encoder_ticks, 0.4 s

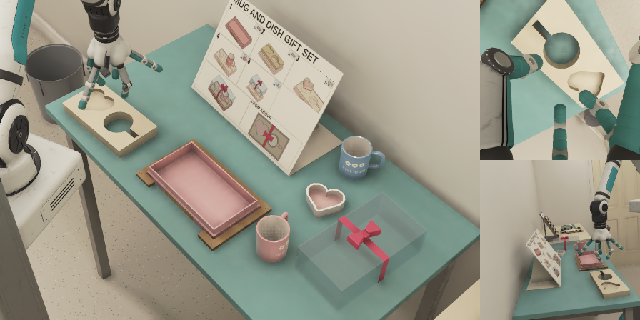R joints -12 42 105 0 33 -52, 564 109 156, -1 -1 -100, 43 90 -1, 59, tips 0 -45 147, 113 -37 129, 20 27 147, -20 27 147, -113 -37 129. Torso joints 869. Base. Camera -552 -773 1402, 61 29 -74, 44 -90 1
1909,2531,3247,2043,2418,1454,59,0,-45,147,113,-37,129,20,27,147,-20,27,147,-113,-37,129,869,0,0,2048

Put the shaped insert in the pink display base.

1869,2625,3180,2044,2385,1569,44,0,-36,145,113,-37,129,16,23,146,-16,23,146,-113,-37,129,869,0,0,2048
